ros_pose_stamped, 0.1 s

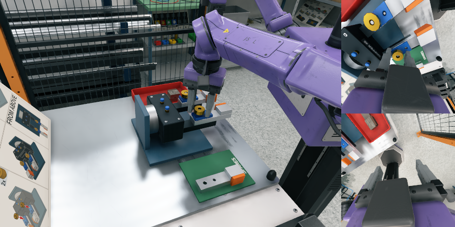R 378 -192 235, 0 0 -100, 0 -100 0, 94. L 447 119 119, 0 0 -100, -92 40 0, 38. Base. Camera 565 640 502, -6 -79 -61, -100 4 5
right_pose: {position: {x: 0.3782, y: -0.1922, z: 0.2346}, orientation: {x: -1.000, y: -0.001, z: 0.000, w: 0.000}}
right_gripper: {position: 0.0940}
left_pose: {position: {x: 0.4469, y: 0.1186, z: 0.1188}, orientation: {x: 0.547, y: -0.837, z: -0.002, w: 0.001}}
left_gripper: {position: 0.0382}
base: {forward: 0.0000, left: 0.0000, turn_left: 0.000}

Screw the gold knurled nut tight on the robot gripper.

right_pose: {position: {x: 0.3782, y: -0.1923, z: 0.2345}, orientation: {x: -1.000, y: -0.001, z: 0.000, w: 0.000}}
left_pose: {position: {x: 0.4470, y: 0.1186, z: 0.1195}, orientation: {x: 0.776, y: -0.631, z: -0.003, w: -0.001}}
base: {forward: 0.0003, left: -0.0001, turn_left: 0.000}
